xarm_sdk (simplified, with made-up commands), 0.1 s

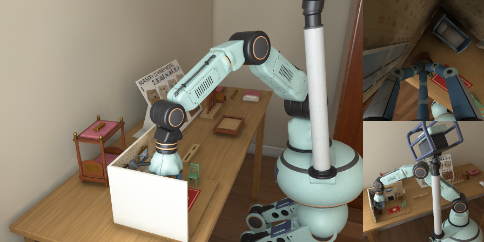R 296 554 80, 0 17 -99, 10 -98 -17, 7, tips 0 -11 147, 11 6 147, -9 5 147. Base. Camera -43 1257 666, 34 -85 -40, -93 -37 -2
arm.set_servo_cartesian([296.5, 553.8, 79.6, -170.3, -0.8, 5.8])
arm.set_gripper_position(39)
arm.move_thumb(0.0, -10.8, 146.8)
arm.move_index(10.9, 6.2, 146.6)
arm.move_middle(-9.4, 4.8, 146.7)
base.move(0.0, 0.0, 0.0)

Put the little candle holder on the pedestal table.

arm.set_gripper_position(86)
arm.move_thumb(0.0, -15.0, 146.0)
arm.move_index(14.0, 8.7, 146.5)
arm.move_middle(-12.6, 6.8, 146.7)
base.move(-0.1, -0.1, 0.0)
